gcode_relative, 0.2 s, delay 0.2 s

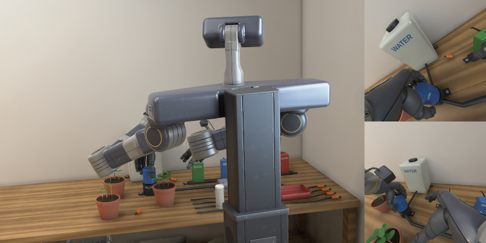R 538 36 139, 5 71 -70, 100 -7 0, 96, tips 15 -12 123, 23 106 124, 6 106 125, -9 40 66, -21 39 59. L 603 182 90, -10 0 -99, -99 -7 10, 63, tips 15 -8 124, 21 -86 126, 4 -86 125, -12 -86 122, -28 -88 109. Base. Camera -1425 520 754, 95 -23 -21, -25 -97 -5

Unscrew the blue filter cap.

T2 G91 G1 X-1.1 Y-0.6 Z0.5 A0.4 B-0.3 C-20.5 S63.2
